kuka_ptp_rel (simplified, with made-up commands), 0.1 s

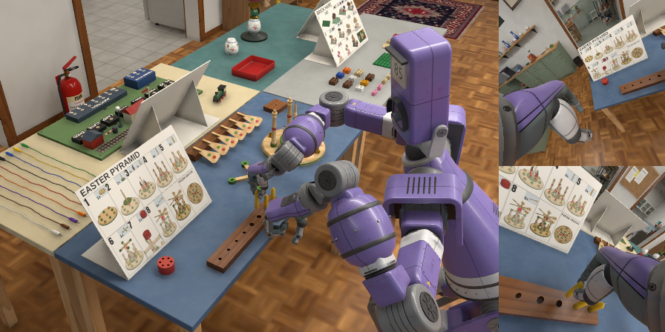R joints 120 24 -94 103 49 -99 108, 565 -60 108, 4 -1 -100, 86 -51 4, 3, tips 15 32 124, 16 56 126, 7 43 70, -10 41 61. L joints 20 89 59 125 94 -99 36, 383 359 342, 0 0 -100, -100 -4 0, 24, tips 15 -19 124, 15 -75 126, 6 -43 74, -10 -40 66. Torso joints 331. Base. Camera 195 1227 1167, 24 -78 -58, -96 -29 0

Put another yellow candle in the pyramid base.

R: PTP_REL {A1 1.17, A2 2.54, A3 1.19, A4 -1.13, A5 0.90, A6 0.85, A7 -3.46}
R: GRIP(0.0)
L: GRIP(24.2)
